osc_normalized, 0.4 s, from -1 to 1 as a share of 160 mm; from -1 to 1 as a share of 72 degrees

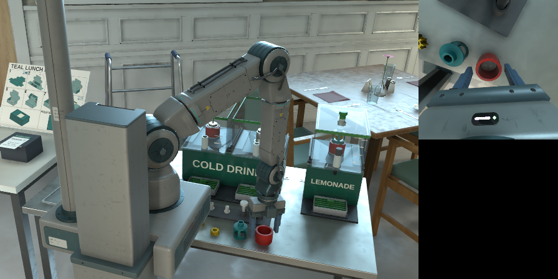R 350 -263 741, 0 0 -100, 54 -84 0, 73. Base. Camera -857 -427 1620, 87 26 -42, 30 -95 3

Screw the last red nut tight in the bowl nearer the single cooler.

[0.001, -0.001, -0.008, 0.000, 0.000, -0.006, 0.40, 0.000, 0.000, 0.000]
